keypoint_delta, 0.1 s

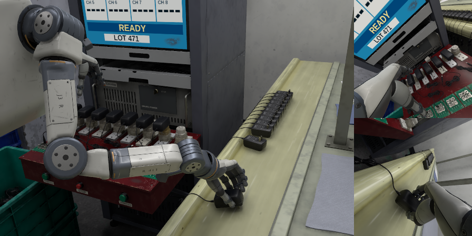R 117 566 757, 48 87 -12, 26 -1 97, 34, tips 14 25 124, 21 74 125, 4 74 126, -13 70 122, -28 70 109. L -311 372 1139, 0 100 0, -43 0 -90, 96, tips 15 12 123, 21 -106 124, 4 -106 125, -13 -107 122, -28 -104 102. Camera 1287, -2 40 92, 100 5 0

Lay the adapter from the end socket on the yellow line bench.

R500501500503501513496502486t500511497i500494499m500496499r500498500l500500500 L500500500
